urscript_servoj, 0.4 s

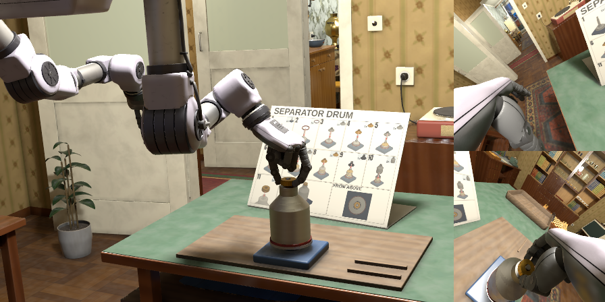R joints -11 1 103 -35 -97 98, 311 -384 190, 1 1 -100, -17 -99 -1, 25, tips 14 25 124, 22 66 125, 5 65 125, -12 43 56, -28 40 51. L joints 29 -14 63 163 56 -172, 635 26 223, 0 0 -100, -100 0 0, 96, tips 15 12 123, 26 -105 124, 5 -106 125, -16 -106 122, -40 -102 103. Torso joints 672. Base. Camera -1055 -567 575, 95 22 -22, 21 -98 -6
servoj([-0.1921, 0.0253, 1.7895, -0.6058, -1.6899, 1.7032]) # right
rq_move(188) # right
set_thumb([0.014, 0.025, 0.124]) # right
set_index([0.022, 0.066, 0.125]) # right
set_middle([0.005, 0.065, 0.125]) # right
set_ring([-0.012, 0.043, 0.056]) # right
set_little([-0.028, 0.040, 0.051]) # right
servoj([0.5089, -0.2392, 1.1015, 2.8526, 0.9794, -3.0091]) # left
rq_move(0) # left
set_thumb([0.015, 0.012, 0.123]) # left
set_index([0.026, -0.105, 0.124]) # left
set_middle([0.005, -0.106, 0.125]) # left
set_ring([-0.016, -0.106, 0.122]) # left
set_little([-0.040, -0.102, 0.103]) # left
set_torso([0.672])
set_base([0.000, 0.000, 0.0000])

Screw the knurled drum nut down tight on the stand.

servoj([-0.0823, 0.0349, 1.6928, -0.5538, -1.8999, 1.9623]) # right
rq_move(184) # right
set_index([0.022, 0.067, 0.125]) # right
set_middle([0.005, 0.066, 0.125]) # right
set_little([-0.028, 0.039, 0.051]) # right
servoj([0.5108, -0.2391, 1.0994, 2.8535, 0.9800, -3.0089]) # left
set_base([0.000, 0.000, -0.0001])
